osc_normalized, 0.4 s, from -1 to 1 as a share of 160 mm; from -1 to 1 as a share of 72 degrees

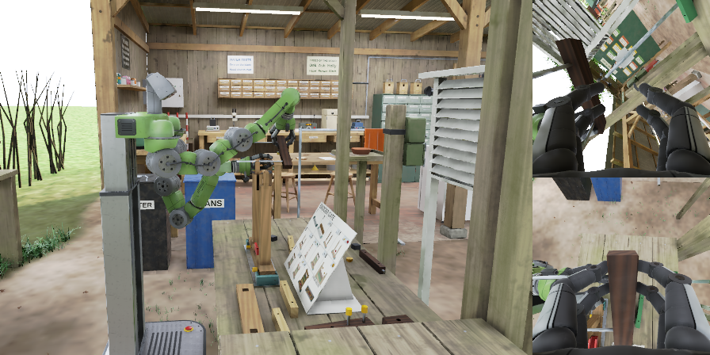R 596 154 1174, -6 56 -82, 100 9 -1, 32, tips 19 -21 145, 18 27 146, -18 26 146, -18 -22 145. L 540 138 1066, 100 5 3, -1 72 -70, 48, tips 19 32 147, 18 -32 146, -18 -32 147, -18 32 147. Base. Camera 252 -1837 1364, 13 97 -18, 99 -13 1

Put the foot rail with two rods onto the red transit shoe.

[0.000, 0.000, 0.000, 0.000, 0.000, 0.000, 0.73, 0.000, 0.000, 0.000, 0.000, 0.000, 0.000, 0.000, 0.000, 0.000, 0.000, 0.000, 0.000, 0.070, -0.146, 0.221, 0.013, 0.008, 0.007, 0.24, 0.000, 0.000, 0.000, 0.000, 0.000, 0.000, 0.000, 0.000, 0.000, 0.000, 0.000, 0.000, 0.000, 0.000, 0.000]
